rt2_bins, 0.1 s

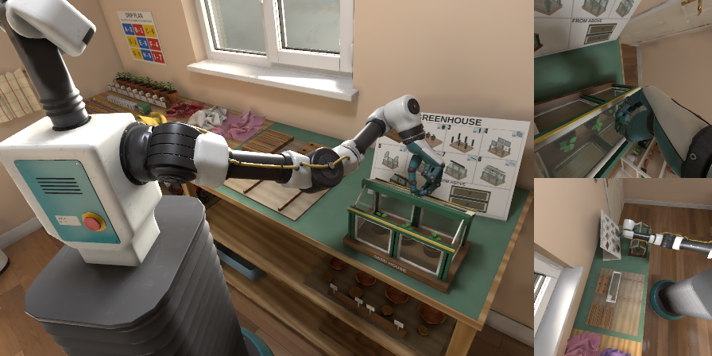R 297 -707 940, -50 26 -82, -8 -96 -26, 6, tips 15 35 124, 24 56 125, 7 56 126, -10 43 56, -22 42 51. Base. Camera -489 -500 1555, 79 22 -58, 18 -98 -13

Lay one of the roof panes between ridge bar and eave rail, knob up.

0 128 129 128 126 127 128 255 128 128 128 128 128 128 128 128 128 128 128 128 128 128 128 128 128 128
